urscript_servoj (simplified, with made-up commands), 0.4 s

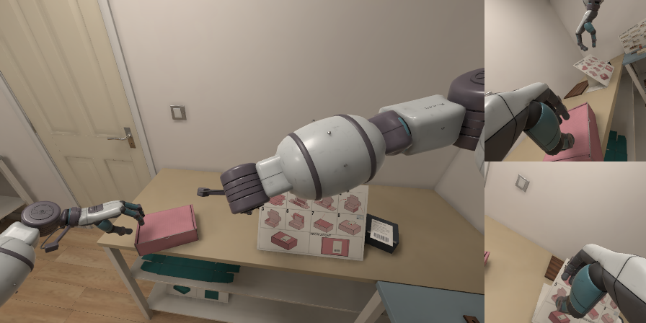R joints 119 37 -115 130 45 -94 119, 609 -102 1107, 21 -10 -97, 90 -36 23, 37, tips 21 29 153, 30 87 154, 6 87 155. L joints 37 49 -20 86 109 -61 -66, 701 326 958, 20 -42 -88, -40 79 -47, 31, tips 21 -32 153, 30 -84 155, 6 -84 155. Torso joints 541. Base. Camera 154 -12 1542, 85 -11 -52, -13 -99 0
right: servoj([2.0791, 0.6410, -2.0144, 2.2711, 0.7821, -1.6403, 2.0760])
right: rq_move(176)
right: set_thumb([0.021, 0.029, 0.153])
right: set_index([0.030, 0.087, 0.154])
right: set_middle([0.006, 0.087, 0.155])
left: servoj([0.6508, 0.8604, -0.3460, 1.5006, 1.9093, -1.0664, -1.1495])
left: rq_move(188)
left: set_thumb([0.021, -0.032, 0.153])
left: set_index([0.030, -0.084, 0.155])
left: set_middle([0.006, -0.084, 0.155])
set_torso([0.541])
set_base([0.000, 0.000, 0.0000])

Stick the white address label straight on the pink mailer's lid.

right: servoj([2.0775, 0.8178, -2.1514, 2.3732, 0.5650, -1.6781, 2.0966])
right: set_thumb([0.022, 0.030, 0.153])
right: set_index([0.030, 0.086, 0.155])
right: set_middle([0.006, 0.087, 0.154])
left: servoj([0.7259, 0.8406, -0.3432, 1.3396, 1.9052, -1.0949, -1.1972])
left: set_thumb([0.022, -0.032, 0.153])
left: set_middle([0.006, -0.083, 0.155])
set_torso([0.542])
set_base([0.000, 0.000, 0.0003])
